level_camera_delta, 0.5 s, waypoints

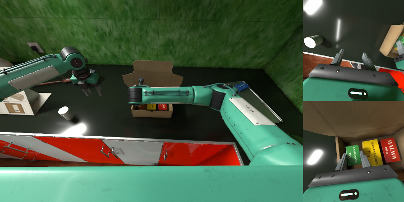R -67 570 458, 2 82 57, 100 -1 -3, 41. L -310 464 413, 0 100 0, 100 0 1, 60. Base. Head 0 52. Camera 653, 0 79 61, 100 0 0

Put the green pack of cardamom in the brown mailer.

R502514499500500500508 L500500500 B500500500
